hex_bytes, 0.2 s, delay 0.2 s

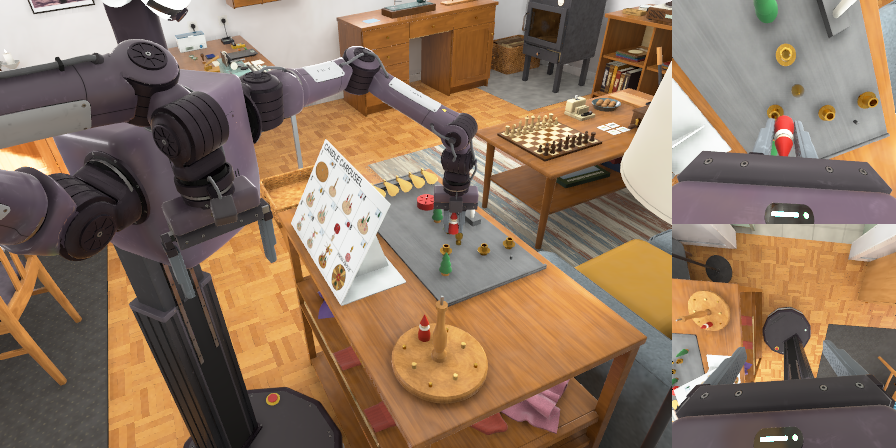R -183 409 498, 0 100 0, -85 0 -53, 110. L 252 773 1054, 0 100 0, 99 0 -17, 26. Base. Camera 1651, -5 57 82, 100 9 0

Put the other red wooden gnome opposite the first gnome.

8008008008008008000005B98B67A27ED7F969CFFF800800800
